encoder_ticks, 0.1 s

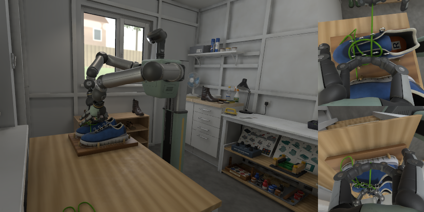R joints 110 28 -126 103 -49 21 -12, 503 -95 894, -11 24 -96, -99 2 12, 0, tips 0 -8 130, 23 78 145, 0 6 132, -23 77 145. L joints 91 39 -104 98 -49 21 142, 526 50 897, -10 -57 -82, -98 19 -1, 0, tips 0 8 130, 23 -96 135, 0 -5 132, -23 -97 134. Torso joints 713. Base. Camera 821 1224 1216, -53 -83 -17, -85 53 5
3302,2372,620,3223,1491,2292,1910,0,0,-8,130,23,78,145,0,6,132,-23,77,145,3081,2491,867,3159,1489,2289,3668,0,0,8,130,23,-96,135,0,-5,132,-23,-97,134,713,0,0,2048

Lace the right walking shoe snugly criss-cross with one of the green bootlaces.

3300,2396,620,3236,1477,2280,1901,0,0,1,123,23,80,144,0,-8,122,-23,79,144,3080,2491,867,3158,1490,2289,3667,0,0,6,128,23,-96,135,0,-1,129,-23,-99,133,714,0,0,2048
